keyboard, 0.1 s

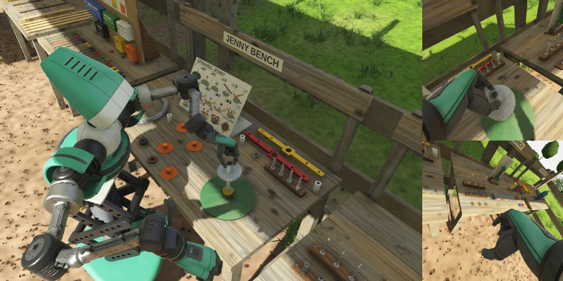R -21 797 367, 0 100 0, 100 0 -9, 42, tips 15 7 125, 15 86 125, 6 43 74, -10 41 65, -21 39 59. L 76 869 826, 15 94 -30, -92 2 -39, 13, tips 15 -27 124, 15 -64 125, 7 -45 63, -10 -43 56, -22 -42 51. Base. Camera 1081, 0 67 74, 100 0 0

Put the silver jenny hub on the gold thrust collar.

R> x1 L> a1 f5 k1 x13
